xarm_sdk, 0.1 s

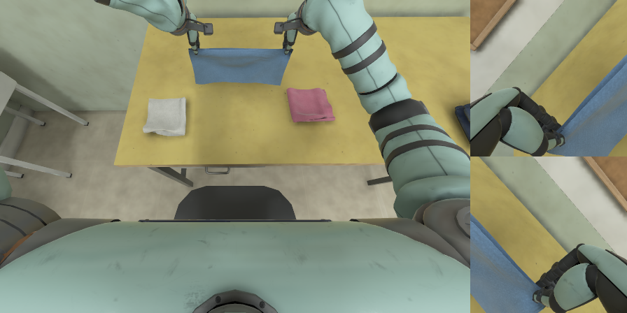R 590 -155 979, 6 0 -100, 100 -1 6, 0, tips 13 28 104, 18 39 104, 4 41 106. L 591 118 979, 7 0 -100, -100 1 -7, 0, tips 13 -28 104, 18 -40 105, 4 -41 106. Base. Head 0 63. Camera 127 0 1324, 32 0 -95, 0 -100 0
right.set_servo_cartesian([590.4, -155.3, 979.1, 176.4, 0.0, 89.5])
right.set_gripper_position(0)
right.move_thumb(12.6, 28.2, 104.3)
right.move_index(18.0, 39.0, 104.4)
right.move_middle(3.6, 41.3, 106.5)
left.set_servo_cartesian([590.8, 118.1, 978.7, -176.1, 0.0, -90.5])
left.set_gripper_position(0)
left.move_thumb(13.0, -28.3, 104.4)
left.move_index(18.1, -39.8, 104.8)
left.move_middle(4.0, -40.7, 105.5)
base.move(0.0, 0.0, 0.0)
head.move(-0.1, 63.0)

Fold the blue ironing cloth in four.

right.set_servo_cartesian([588.7, -155.7, 978.4, 176.4, -0.1, 89.6])
right.move_thumb(17.4, 62.5, 86.2)
right.move_index(14.0, 17.4, 91.2)
right.move_middle(4.5, 26.2, 97.2)
left.set_servo_cartesian([589.1, 117.8, 978.2, -176.0, 0.0, -90.5])
left.move_thumb(17.0, -63.1, 86.3)
left.move_index(13.7, -16.3, 90.5)
left.move_middle(4.1, -28.3, 97.9)
base.move(0.0, -0.1, 0.0)
head.move(-0.1, 62.9)
